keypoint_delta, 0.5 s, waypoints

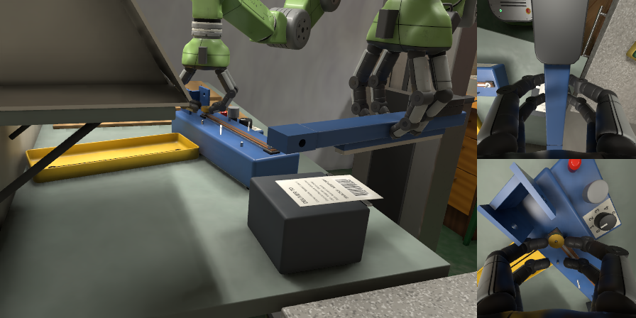R -59 214 847, 0 100 -3, 100 0 -9, 21, tips 18 -18 130, 18 19 131, -18 18 131, -18 -18 130. L 203 132 518, 0 100 0, 52 0 -86, 29, tips 18 22 146, 18 -23 146, -18 -23 146, -18 22 146. Base. Camera 292, 2 35 94, 100 -5 0

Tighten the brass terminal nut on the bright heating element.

R509501503513499477494499522t500500500i500500500m500501500r500500500 L500499500493500512508500487t500467483i501546472m501546472r501454471 B501500500
